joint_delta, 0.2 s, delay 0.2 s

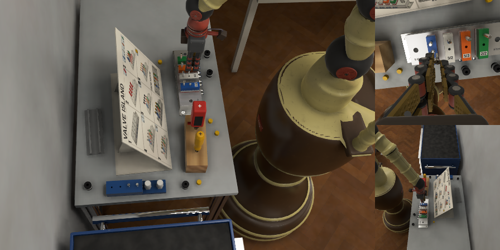R joints 24 4 36 109 1 31 -19, 440 -175 179, 0 1 -100, -10 -100 -1, 8. Torso joints 313. Base. Camera 616 617 1280, -11 -45 -89, -99 10 7

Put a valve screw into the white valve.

R534544526479487449426499 B500500500
